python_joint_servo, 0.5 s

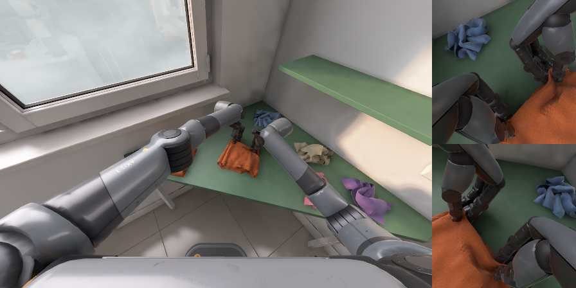R joints 20 32 -26 96 31 -75 44, 590 -202 805, -22 22 -95, 96 -11 -25, 0, tips 16 37 124, 24 53 125, 6 55 126, -13 47 121. L joints 76 -5 -71 22 90 -54 -9, 645 -111 807, -30 6 -95, -65 72 25, 1, tips 16 -35 124, 24 -52 125, 6 -52 125, -13 -48 121. Torso joints 657. Base. Head 0 50. Camera 126 0 1407, 64 0 -77, 0 -100 0
right.servo_j([0.352, 0.564, -0.455, 1.679, 0.542, -1.312, 0.763])
right.gripper.move(0.000)
right.move_thumb(0.016, 0.037, 0.124)
right.move_index(0.024, 0.053, 0.125)
right.move_middle(0.006, 0.055, 0.126)
right.move_ring(-0.013, 0.047, 0.121)
left.servo_j([1.323, -0.084, -1.241, 0.380, 1.565, -0.941, -0.156])
left.gripper.move(0.001)
left.move_thumb(0.016, -0.035, 0.124)
left.move_index(0.024, -0.052, 0.125)
left.move_middle(0.006, -0.052, 0.125)
left.move_ring(-0.013, -0.048, 0.121)
torso.move(0.657)
base.move(0.000, 0.000, 0.000)
head.move(0.001, 0.881)

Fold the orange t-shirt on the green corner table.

right.servo_j([0.354, 0.560, -0.460, 1.672, 0.537, -1.311, 0.764])
right.move_thumb(0.021, 0.068, 0.110)
right.move_index(0.023, 0.036, 0.116)
right.move_middle(0.006, 0.043, 0.120)
right.move_ring(-0.012, 0.047, 0.121)
left.servo_j([1.321, -0.080, -1.250, 0.384, 1.572, -0.937, -0.156])
left.gripper.move(0.000)
left.move_thumb(0.021, -0.066, 0.110)
left.move_index(0.022, -0.032, 0.116)
left.move_middle(0.006, -0.043, 0.120)
